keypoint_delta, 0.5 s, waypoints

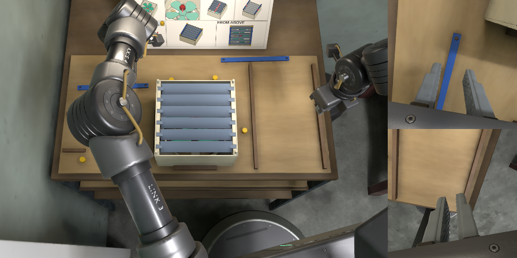R 328 848 337, 0 100 0, 90 0 44, 12. L -158 941 474, 0 100 0, 4 0 -100, 30. Base. Camera 1045, 1 95 31, 100 -1 0

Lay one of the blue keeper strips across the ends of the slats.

R500500500500500500500500500 L473564499500501500501501500 B500500500
